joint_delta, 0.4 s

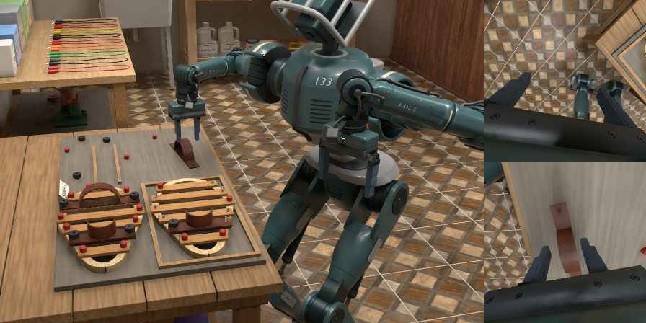R joints 107 125 -106 141 -98 96 -53, 189 -428 98, 0 -1 -100, 94 -35 0, 50. L joints 117 72 -93 111 107 -108 42, 380 342 274, 0 0 -100, 0 -100 0, 110. Torso joints 256. Base. Camera 1371 1055 855, -63 -66 -41, -72 69 0

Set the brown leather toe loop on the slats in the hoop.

R471493419485431418503500 L501499500499501499500500 T499 B500500500
